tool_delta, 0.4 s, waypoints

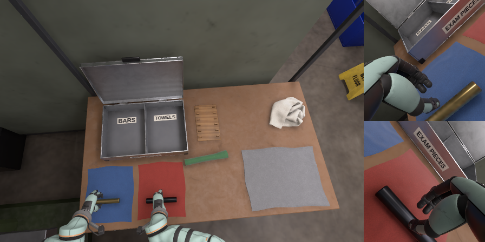R -94 994 -12, 5 100 1, -10 0 99, 21, tips 13 23 104, 18 56 105, 3 56 105. L -341 946 -13, 7 100 3, 9 3 -100, 20, tips 13 -24 105, 18 -56 106, 4 -56 106. Base. Camera 1891, 0 94 35, 100 0 0

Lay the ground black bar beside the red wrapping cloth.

R500500501500500500513t500493500i500506500m500506500 L500499501500500500513t500507500i500493500m500494500 B500500500
